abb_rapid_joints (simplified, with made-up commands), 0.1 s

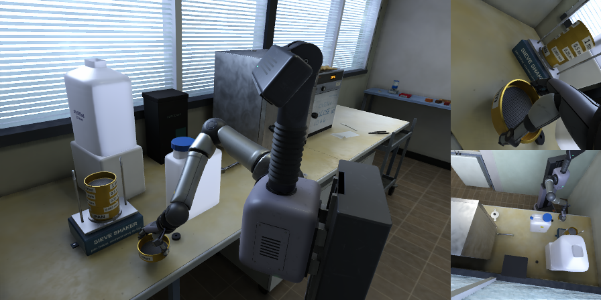R joints 110 26 43 123 -136 -67 127, 446 -56 64, 2 -1 -100, 97 -22 3, 81, tips 13 -16 100, 18 96 100, 3 95 103, -11 93 101. Torso joints 740. Base. Camera -11 565 769, 30 -86 -41, -93 -35 5
MoveAbsJ [109.6,26.2,43.5,123.3,-135.9,-67.1,126.9], v10, fine, tool0;
g_MoveTo 80.6;
Set_thumb [13.4,-16.2,99.9];
Set_index [18.1,95.9,99.8];
Set_middle [3.3,95.1,102.7];
Set_ring [-10.7,92.7,100.5];
Set_torso [740.1];
Set_base [0.0,0.0,0.0];

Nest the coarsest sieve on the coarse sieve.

MoveAbsJ [118.2,29.7,45.2,124.3,-128.3,-63.9,118.1], v400, fine, tool0;
Set_thumb [11.4,-4.4,102.9];
Set_index [17.1,86.4,102.9];
Set_middle [3.2,86.3,104.2];
Set_ring [-9.9,88.1,101.8];
Set_base [0.0,-0.2,0.0];
